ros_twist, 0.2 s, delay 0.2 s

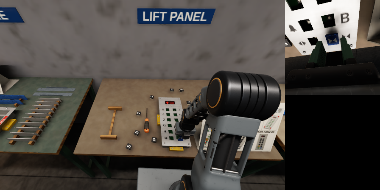R 365 -40 80, 1 0 -100, 1 -100 0, 36. Base. Camera 21 170 758, 70 3 -72, 4 -100 0

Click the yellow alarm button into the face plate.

twist: {linear: {x: 0.000, y: 0.000, z: 0.000}, angular: {x: 0.00, y: 0.00, z: 0.00}}
gripper: {position: 0.036}
cmd_vel: {linear: {x: 0.002, y: 0.000}, angular: {z: 0.00}}
